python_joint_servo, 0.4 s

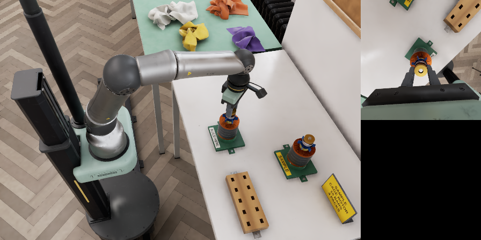R joints 61 27 67 98 -26 73 -121, 508 -90 173, 0 0 -100, -73 -68 0, 33. Torso joints 440. Base. Camera 176 -701 976, 14 60 -79, 97 -23 0
arm.servo_j([1.072, 0.471, 1.175, 1.717, -0.456, 1.266, -2.110])
arm.gripper.move(0.033)
torso.move(0.440)
base.move(0.000, 0.000, 0.000)

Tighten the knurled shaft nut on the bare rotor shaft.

arm.servo_j([1.058, 0.460, 1.152, 1.716, -0.442, 1.262, -2.009])
arm.gripper.move(0.000)
